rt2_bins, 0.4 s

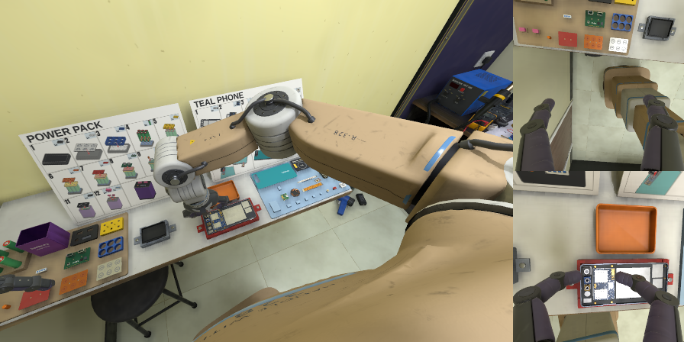R 433 -72 47, 24 -14 -96, -18 -98 9, 45, tips 0 -31 134, 0 30 136. L 329 309 235, 0 0 -100, 0 -100 0, 126, tips 0 75 146, 0 -74 147. Base. Head -30 50. Camera 85 -38 618, 55 -33 -76, -51 -86 0

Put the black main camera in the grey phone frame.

0 124 114 133 112 151 126 96 128 120 133 128 134 129 128 128 128 128 128 128 0 128 128 128 128 128 128 128 128 128 128 128
